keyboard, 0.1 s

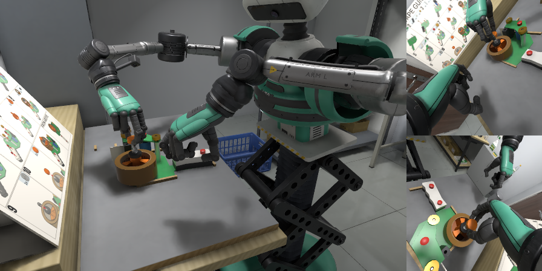R -182 296 608, 1 100 0, 72 0 -69, 24, tips 15 26 124, 24 66 125, 6 65 125, -10 42 56, -22 42 51. L -27 286 466, -1 100 -1, 100 1 -3, 26, tips 16 -19 107, 17 -75 107, 7 -44 74, -10 -41 66, -21 -39 59. Base. Camera 440, 0 43 90, 100 1 0

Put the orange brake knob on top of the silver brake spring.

R> f3 x15
